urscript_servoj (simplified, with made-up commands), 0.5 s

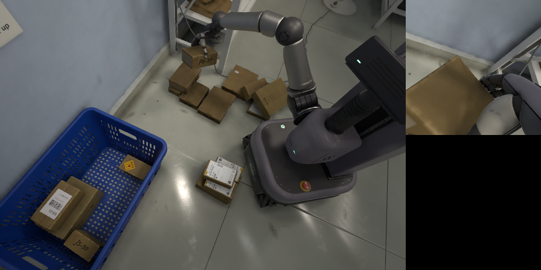R joints 158 28 -43 81 0 -38 20, 431 -544 367, 9 29 -95, 41 -88 -22, 81, tips 13 -18 99, 18 95 100, 4 93 103, -11 93 100. Torso joints 70. Base. Camera 621 263 1104, -16 -43 -89, -98 17 10
servoj([2.7534, 0.4813, -0.7513, 1.4093, -0.0025, -0.6682, 0.3486])
rq_move(0)
set_thumb([0.013, -0.018, 0.099])
set_index([0.018, 0.095, 0.100])
set_middle([0.004, 0.093, 0.103])
set_ring([-0.011, 0.093, 0.100])
set_torso([0.070])
set_base([0.000, 0.000, 0.0000])

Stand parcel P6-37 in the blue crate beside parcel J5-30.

servoj([2.7575, 0.4773, -0.7525, 1.4107, -0.0024, -0.6695, 0.3484])
set_thumb([0.011, -0.007, 0.102])
set_index([0.017, 0.081, 0.104])
set_middle([0.004, 0.082, 0.105])
set_ring([-0.011, 0.085, 0.103])
set_base([-0.007, 0.016, 0.0000])
